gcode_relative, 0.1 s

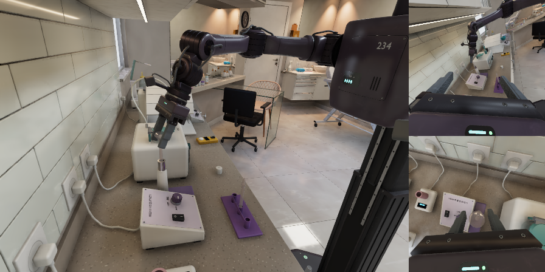R 715 -56 229, 41 14 -90, 33 -94 0, 49. L 423 354 394, 44 -88 -21, -84 -32 -43, 110. Camera 719 525 494, -21 -89 -40, -98 21 4

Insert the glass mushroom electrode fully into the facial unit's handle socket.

T1 G91 G1 X0.0 Y0.0 Z0.0 A0.0 B0.0 C0.0 S52.9
